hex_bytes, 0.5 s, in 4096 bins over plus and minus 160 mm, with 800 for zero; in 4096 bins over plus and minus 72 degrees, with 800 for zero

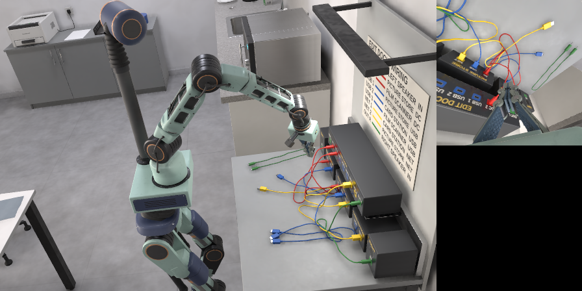R 237 956 1308, 21 93 32, -84 0 55, 0. Base. Camera 1160, -8 55 83, 99 13 0

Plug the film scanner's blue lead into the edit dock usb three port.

76DB5F8B767A7FE466FFF800800800
